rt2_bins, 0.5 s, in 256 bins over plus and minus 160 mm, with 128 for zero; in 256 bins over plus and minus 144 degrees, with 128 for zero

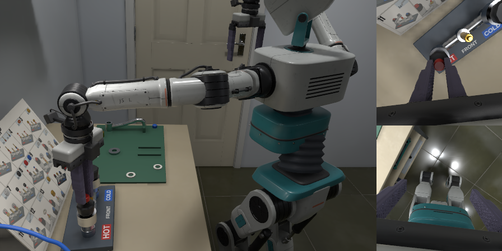R 302 40 361, 0 0 -100, 0 -100 0, 128. L -12 776 147, 0 0 -100, 64 -77 0, 21. Base. Camera -692 910 685, 76 -48 -45, -51 -86 6

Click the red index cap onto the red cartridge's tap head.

0 128 128 128 128 128 128 0 129 128 122 128 128 128 254 128 128 128
